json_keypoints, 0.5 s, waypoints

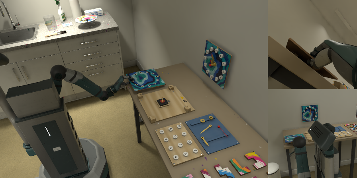R 80 -612 23, 0 -97 -23, -1 -23 97, 0, tips 15 37 123, 21 51 124, 5 52 124. Base. Camera -1100 -341 872, 77 -18 -61, -29 -95 -9
{"arm": {"points": [80.0, -495.3, 50.7, 79.8, -609.8, 13.5, 79.7, -614.4, 33.0], "thumb": [15.5, 36.9, 122.8], "index": [21.3, 51.5, 124.4], "middle": [5.4, 52.1, 124.4]}, "base": [0.0, 0.0, 0.000]}

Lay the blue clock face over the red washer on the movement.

{"arm": {"points": [78.6, -492.5, 37.3, 78.5, -612.0, 22.0, 78.4, -612.8, 42.0], "thumb": [21.4, 77.6, 98.5], "index": [18.3, 24.2, 107.9], "middle": [5.1, 36.5, 115.2]}}
